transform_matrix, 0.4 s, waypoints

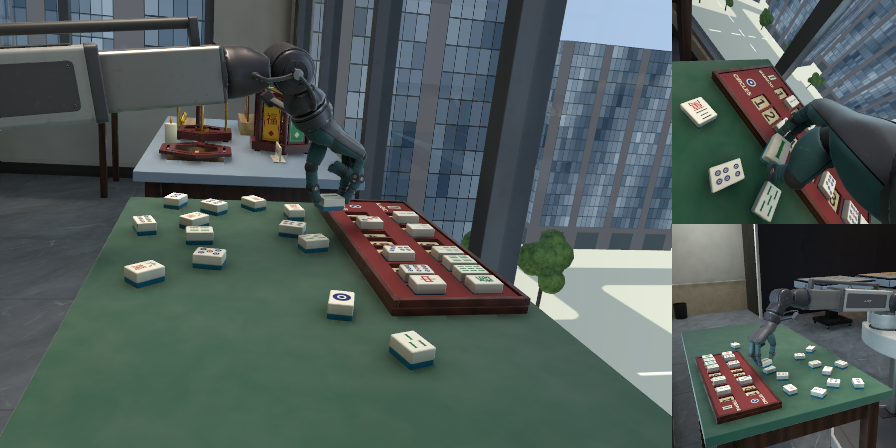R 697 301 79, -2 0 -100, 85 53 -1, 38, tips 15 18 122, 23 71 123, 6 71 123, -8 28 65, -17 31 57. Base. Camera 669 -642 306, 4 96 -28, 100 -2 9
matrix: -0.527 0.850 -0.015 0.697 0.850 0.527 0.001 0.301 0.009 -0.012 -1.000 0.079; gripper: 0.038; thumb: 0.015 0.018 0.122; index: 0.023 0.071 0.123; middle: 0.006 0.071 0.123; ring: -0.008 0.028 0.065; little: -0.017 0.031 0.057
base: 0.000 0.000 0.000

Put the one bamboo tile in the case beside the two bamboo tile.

matrix: -0.356 0.934 -0.009 0.772 0.934 0.356 0.003 0.370 0.006 -0.008 -1.000 0.078; gripper: 0.023; thumb: 0.016 0.028 0.120; index: 0.023 0.067 0.122; middle: 0.006 0.066 0.122; ring: -0.009 0.029 0.063; little: -0.016 0.030 0.058
